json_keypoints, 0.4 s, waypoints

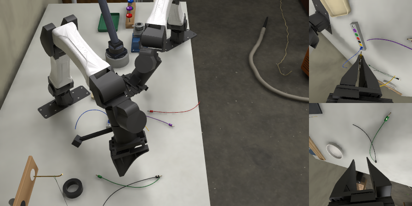R 514 -358 911, 40 -5 -92, -79 49 -37, 34. L 276 -166 882, -14 -69 -71, 86 27 -43, 6. Camera 974 -610 1701, -54 45 -72, 66 76 -2
{"right": {"points": [466.1, -352.5, 1021.4, 534.9, -371.0, 921.2, 492.4, -344.9, 901.6]}, "left": {"points": [292.6, -82.6, 967.3, 287.6, -162.0, 876.6, 264.8, -169.1, 887.8]}}

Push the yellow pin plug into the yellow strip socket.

{"right": {"points": [466.2, -352.6, 1021.5, 534.9, -370.9, 921.2, 492.4, -344.9, 901.6]}, "left": {"points": [295.8, -96.4, 946.7, 284.5, -187.4, 868.6, 265.0, -186.4, 872.9]}}
